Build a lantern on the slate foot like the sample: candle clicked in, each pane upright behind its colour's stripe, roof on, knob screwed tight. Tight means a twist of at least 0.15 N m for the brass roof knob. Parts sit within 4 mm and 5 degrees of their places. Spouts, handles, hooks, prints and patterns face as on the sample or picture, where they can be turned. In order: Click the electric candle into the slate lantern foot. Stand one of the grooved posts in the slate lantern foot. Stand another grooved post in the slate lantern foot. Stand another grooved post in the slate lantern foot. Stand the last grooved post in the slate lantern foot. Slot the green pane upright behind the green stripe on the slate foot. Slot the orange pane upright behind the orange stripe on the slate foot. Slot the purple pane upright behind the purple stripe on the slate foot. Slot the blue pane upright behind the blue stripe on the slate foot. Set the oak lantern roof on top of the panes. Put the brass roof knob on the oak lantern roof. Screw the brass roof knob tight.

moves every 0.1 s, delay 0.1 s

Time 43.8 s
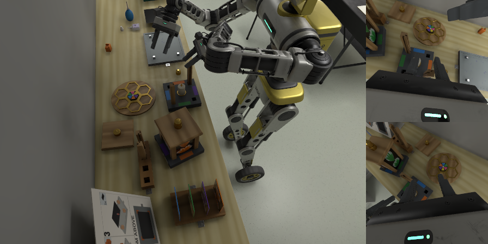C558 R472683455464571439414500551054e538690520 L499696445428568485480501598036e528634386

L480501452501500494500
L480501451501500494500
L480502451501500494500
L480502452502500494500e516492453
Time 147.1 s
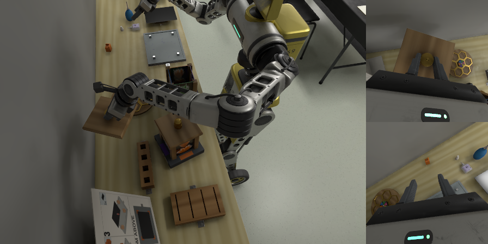C558 R438683523430571511516500599054e529690534 L438669364441579517527500596031e535615319

L541493512500518500500e529506482
L535498512500515500500e523507486
L525500509500511500500e516505491
L514501505501506500500
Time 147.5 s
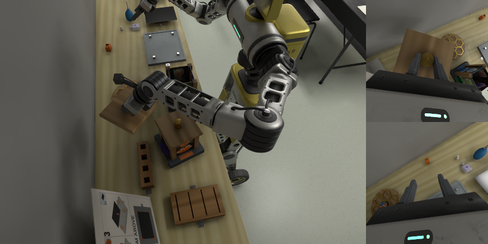C558 R438683523430571511516500599054e529690534 L455666368447579531551501586031e545618312

hold
L501500500
hold
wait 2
B496500500
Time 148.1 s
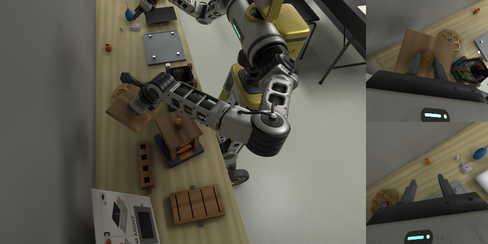C558 R438683523430571511516500599054e529691534 L456666368448579533553500585031e546618311

B485500500
B471500500
B457500500
B447500501
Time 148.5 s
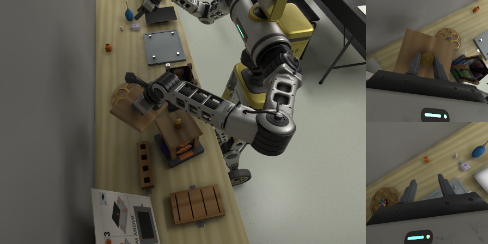C558 R446683525430571511516500599054e540690536 L464667370448579533553500585031e557618314

B442500501
B442500501
B447500500
B456500500
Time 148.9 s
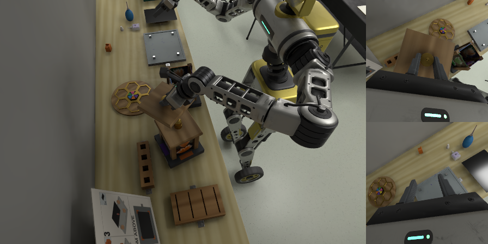C558 R471683529430571511516500599054e564691541 L490666374447579532552500585031e582618318

B468500500
B483500500
hold
hold
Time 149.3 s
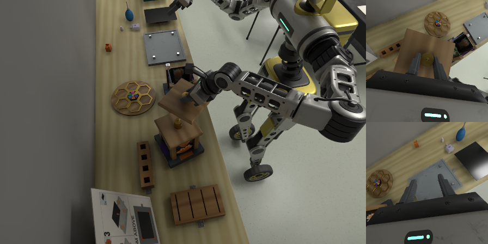C558 R483683531430570511516500599054e574691542 L502666377447579532552500585031e591618320

hold
hold
hold
hold
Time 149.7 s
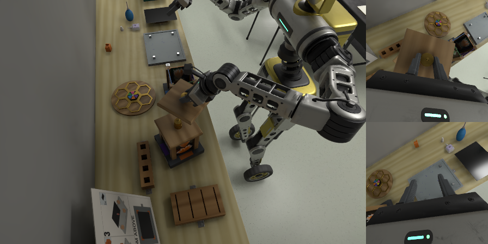C558 R482683531430571511516500599054e573691542 L501666377447579532552500585031e590618320

hold
L500502507500502500500
L499505515500505500500
L498510527500509500500
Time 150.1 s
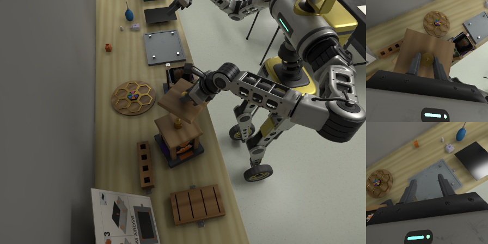C558 R482683531430571511516500599054e573691542 L501668380449579534555500583031e588618321

L497513537500512500500
L496516544500514500500
L496517547500516500500
L496517548500516501500e469505520
